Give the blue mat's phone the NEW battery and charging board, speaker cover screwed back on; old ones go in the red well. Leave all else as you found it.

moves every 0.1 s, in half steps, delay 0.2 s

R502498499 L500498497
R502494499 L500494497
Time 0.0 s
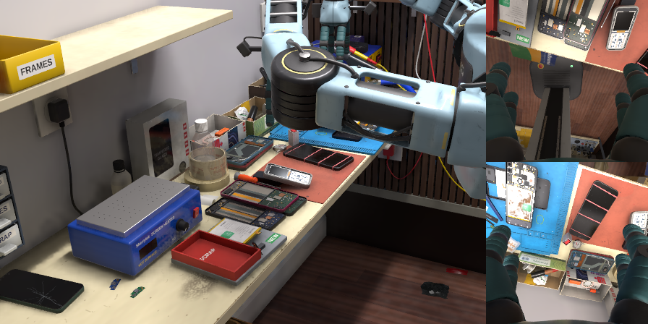C526 R550609612500600500473499404112t519434631i519566631m481566631r481434631e619585612 L516609530500600500528500596112t519566631i519434631m481434631r481566631e518575457

R500482497e497486500 L502484496e501484502
R502466496e497470500 L503466497e501468502
R502448496e496456501 L503448497e503452503
R503440497e496450501 L503440497e503446503
R503440497e496448501 L500442497e503446503
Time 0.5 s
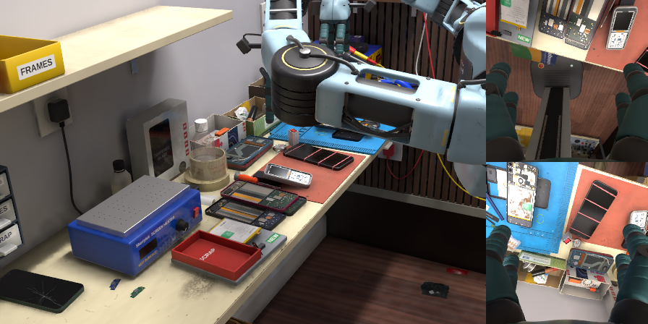C526 R549606612500600499473499404112t519434631i519566631m481566631r481434631e619583612 L516606530500600500528500596112t519566631i519434631m481434631r481566631e519573457

R502444499e497450500 L500446497e501448504
R500448497e497450500 L500448497e501450502
R500450497e497452500 L503450497e500452503
R502446496e497448500 L503446497e501448502
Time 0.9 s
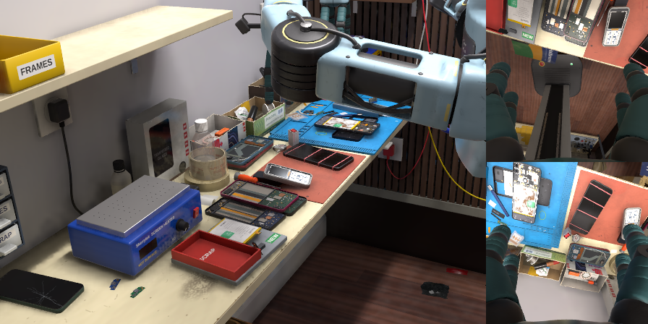C526 R550597612500600499473499404112t519434631i519566631m481566631r481434631e619575612 L516597530500600500528500596112t519566631i519434631m481434631r481566631e519564458

R503446497e498448501 L503446497e501448502
R503446497e498450501 L502448496e501448502
R503454497e497458500 L500456497e500454503
R500468497e503460500 L500468497e498464501
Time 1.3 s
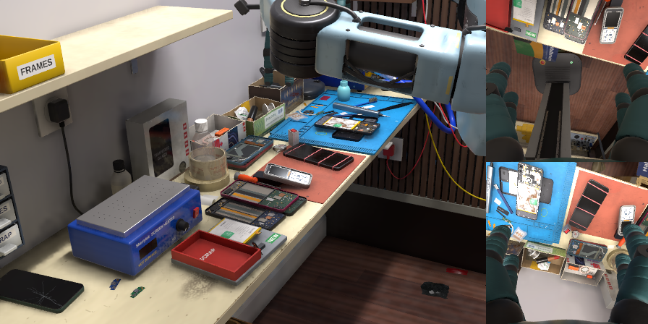C526 R550588612500600499473499404112t519434631i519566631m481566631r481434631e619566612 L516588530500600500528500596112t519566631i519434631m481434631r481566631e519556458

hold
hold
hold
hold
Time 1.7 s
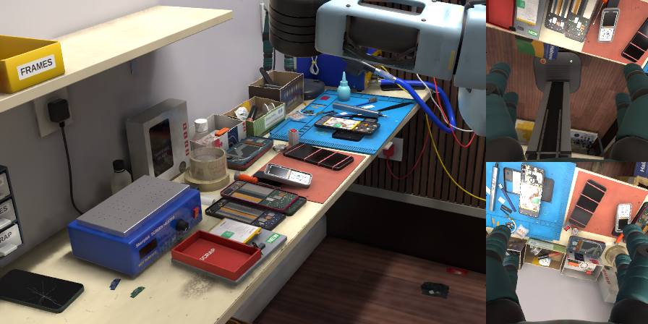C526 R549582612500600499473499404112t519434631i519566631m481566631r481434631e619559612 L516582530500600500528500596112t519566631i519434631m481434631r481566631e519549457

hold
L498504494501498502500
L485526484501494504500
L460570463502488509500e480514454
L439622431503480513500e470526419
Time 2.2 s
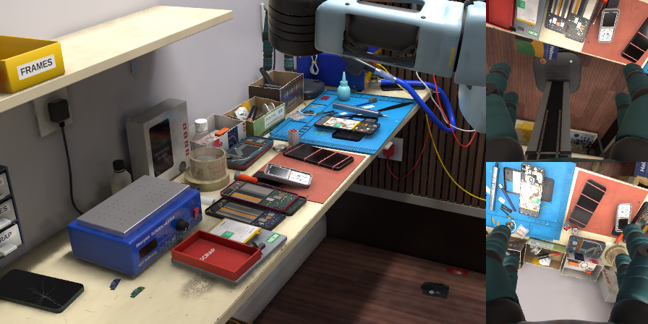C526 R549582612500600499473499404112t519434631i519566631m481566631r481434631e619559612 L516583530499600501527500596112t519566631i519434631m481434631r481566631e518549457

L434672394502474512500e466534383
L452704359501472504500e471546361
L486710341499476496500e485544358
L520686347500480487500e497542370
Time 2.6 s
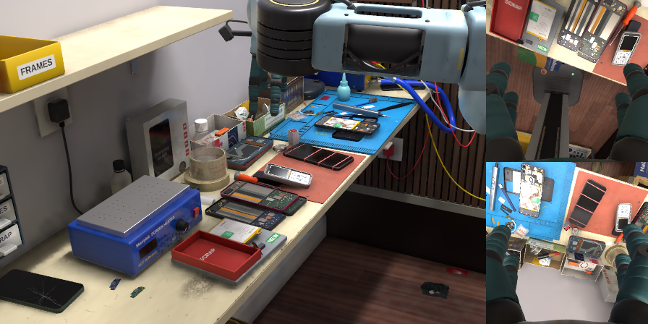C526 R549582612500600499473499404112t519434631i519566631m481566631r481434631e619559612 L506604519492600501516500599112t519566631i519434631m481434631r481566631e514553445

L538636379500484487500e504526404
L533580427501490489500
L519534466
hold
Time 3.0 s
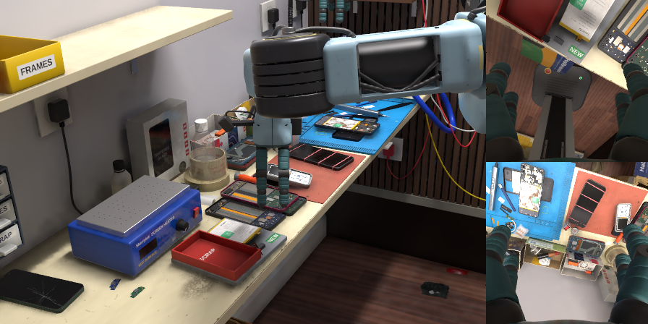C526 R549582611500600499473499404112t519434631i519566631m481566631r481434631e620558612 L508633496497600501505499600112t519566631i519434631m481434631r481566631e512560423

L502500496499500498500
hold
hold
hold
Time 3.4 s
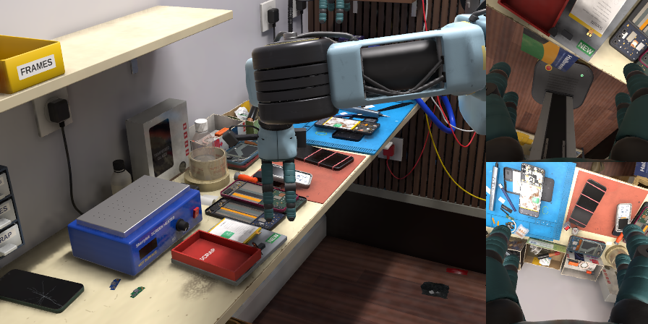C526 R549582612500600499473499404112t519434631i519566631m481566631r481434631e619559612 L510636494500600501503499600112t519566631i519434631m481434631r481566631e513561420

R503498497
hold
L502498496
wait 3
R500500497
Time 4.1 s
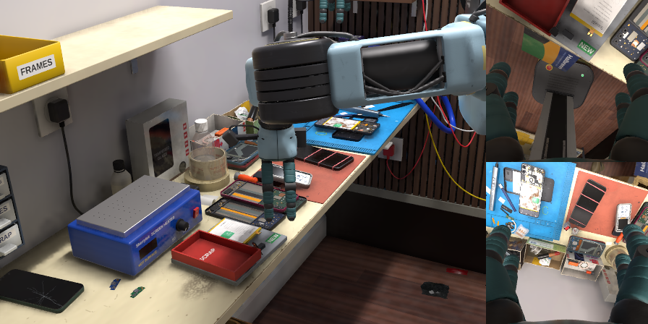C526 R550582612500600499473499404112t519434631i519566631m481566631r481434631e619559612 L510635493500600500503500600112t519566631i519434631m481434631r481566631e513561420

R491514492502496499500
R470546476504486499500
R439594447506470498500
R413646409507452499500e426578491
R397684365505436503500e410614475
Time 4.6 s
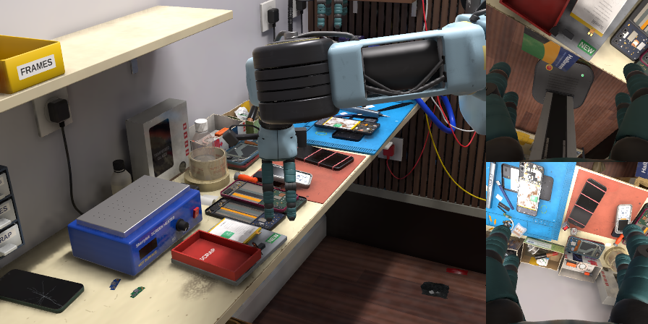C526 R547586610500600501477501403112t519434631i519566631m481566631r481434631e618560612 L510635493500600500503500600112t519566631i519434631m481434631r481566631e513561420

R399704316502426509500e411638457
R415700272495420519500e419652432
R439674245489422527500e438654414
R464634240483430532500e460642406
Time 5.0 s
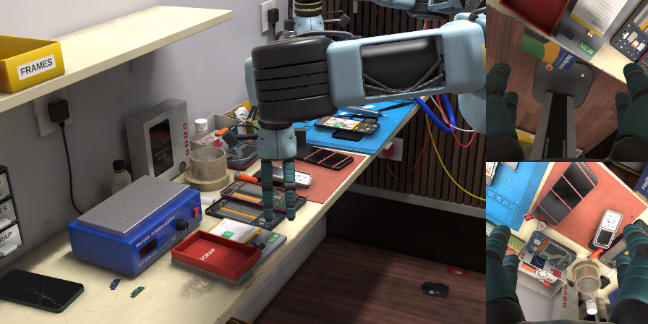C526 R530616588499600503513503401112t519434631i519566631m481566631r481434631e604576609 L509635493500600500503500600112t519566631i519434631m481434631r481566631e513560420

R482590267478444533500e478618410
R494552316480458529500e492586424
R500524383485474520500e499552449
R503508441
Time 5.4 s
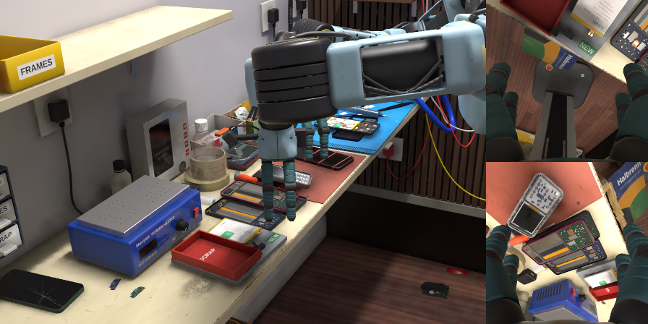C526 R523638548484598491549500413112t519434631i519566631m481566631r481434631e595600595 L510635493500600500503500600112t519566631i519434631m481434631r481566631e513560420

hold
hold
hold
hold
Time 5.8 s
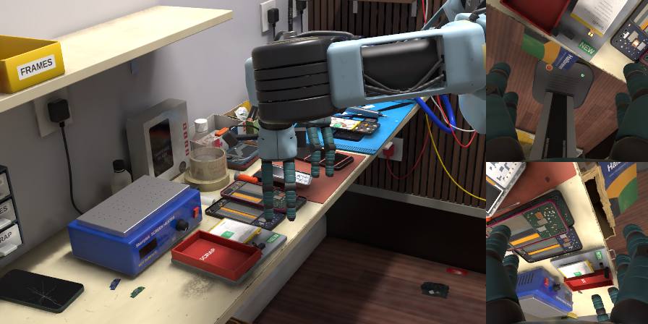C526 R523640537479597485556500417112t519434631i519566631m481566631r481434631e595606588 L510635493500600500503500600112t519566631i519434631m481434631r481566631e513560420

hold
hold
R502498499
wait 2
B500498498
B500492493
R503498500 B499482483
L504498505 B499471472
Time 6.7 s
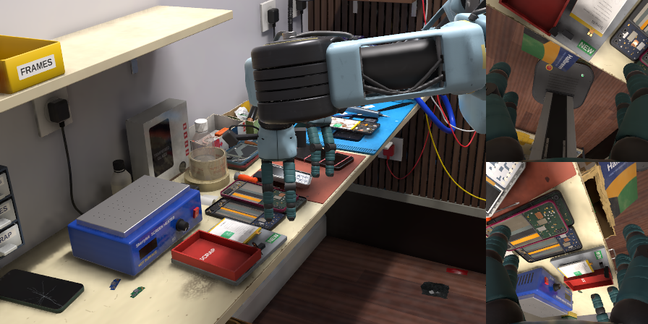C526 R523640537478597485555500417112t519434631i519566631m481566631r481434631e595606588 L510635494500600501504499600112t519566631i519434631m481434631r481566631e513560420

B498460462
B498452455
B497445448
B496439442
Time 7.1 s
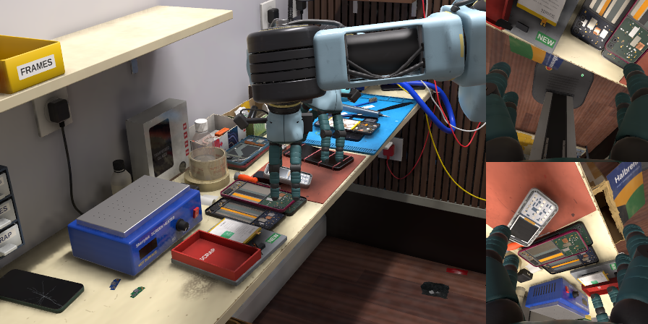C526 R533640558477597487548500412112t519434631i519566631m481566631r481434631e607606600 L515635516500600501513499599112t519566631i519434631m481434631r481566631e512560439

B495435439
B495434438
B495435438
B496438440
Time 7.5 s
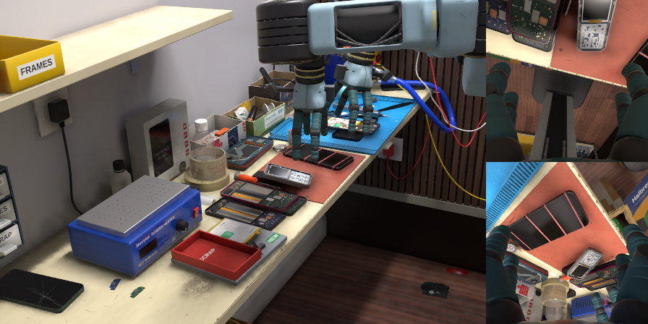C526 R556640594475597491532500405112t519434631i519566631m481566631r481434631e635606623 L532635556500600501529500596112t519566631i519434631m481434631r481566631e515560479

B496442445
B497448451
B498456459
B499466467
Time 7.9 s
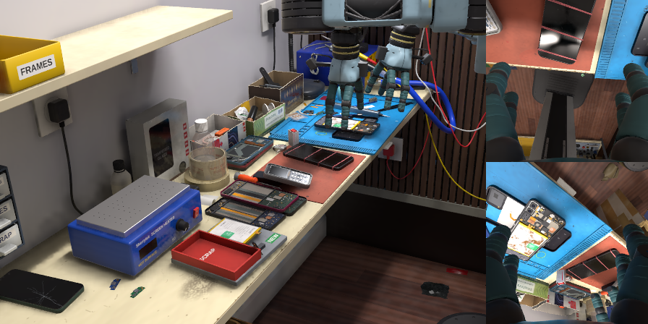C526 R586640627474596495516499401112t519434631i519566631m481566631r481434631e669606641 L556635593500600500545500589112t519566631i519434631m481434631r481566631e526560520

B499476477
B499487487
B503496496
B513503500
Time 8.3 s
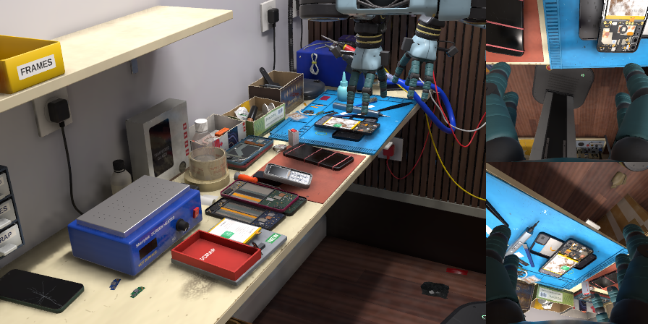C526 R603640641474596497507499400112t519434631i519566631m481566631r481434631e690606649 L570635610500600500553500585112t519566631i519434631m481434631r481566631e535560543

B526508501
B538510500
R496504505 B544511500
B544511500
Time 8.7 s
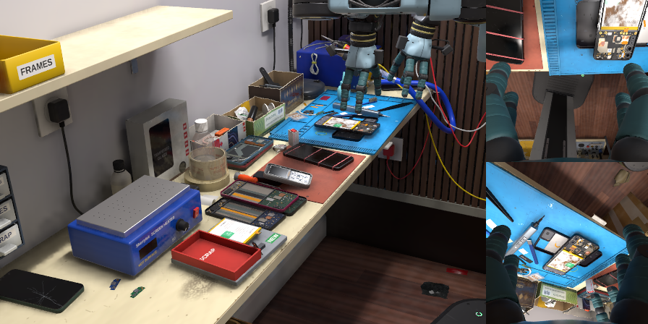C526 R597639644473596498507500400112t519434631i519566631m481566631r481434631e686606653 L564635613499600501553500585112t519566631i519434631m481434631r481566631e532560548

B538510500
B527507500
B513503500
hold
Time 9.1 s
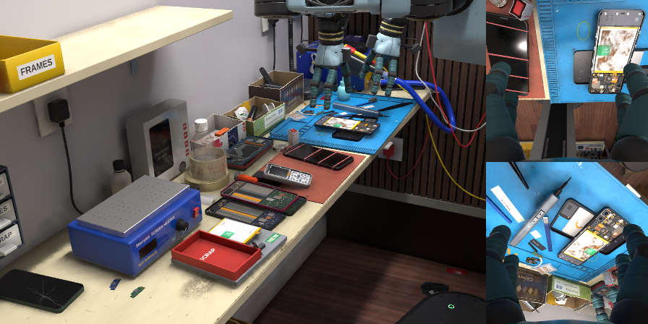C526 R581640655474597498507499400112t519434631i519566631m481566631r481434631e671606662 L548636624500600500553500585112t519566631i519434631m481434631r481566631e516560557

hold
hold
hold
hold
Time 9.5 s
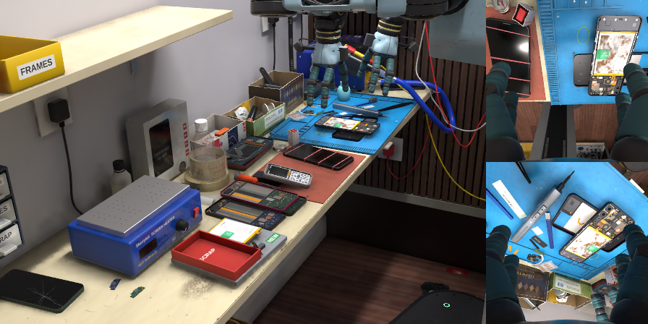C526 R581640655474596498507500400112t519434631i519566631m481566631r481434631e669606664 L548635624500600501553500585112t519566631i519434631m481434631r481566631e513560559

hold
hold
hold
hold
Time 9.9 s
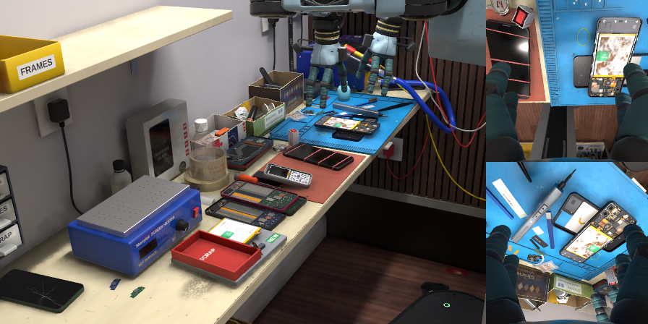C526 R580640655474597498507499400112t519434631i519566631m481566631r481434631e669606664 L547635624500600500553500585112t519566631i519434631m481434631r481566631e513560559

hold
E501500
E514499
E541496
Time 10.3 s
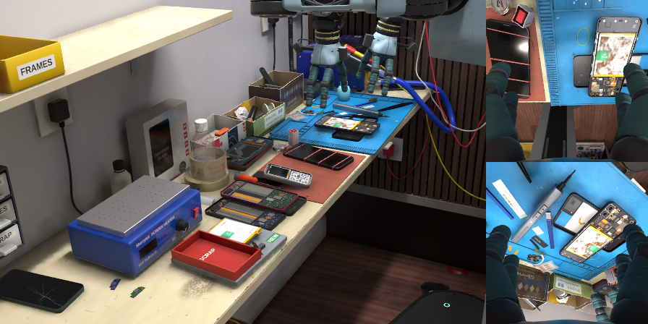C526 R580640655474597498507499400112t519434631i519566631m481566631r481434631e669606664 L547635624500600501553500585112t519566631i519434631m481434631r481566631e513560559

E576493
E604491
E616490
E608491
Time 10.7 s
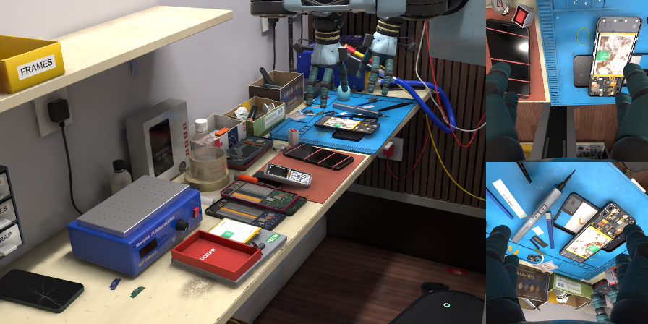C526 R580640655474596498507500400112t519434631i519566631m481566631r481434631e669606664 L547635624500600501553500585112t519566631i519434631m481434631r481566631e513560559

E581493
hold
hold
hold
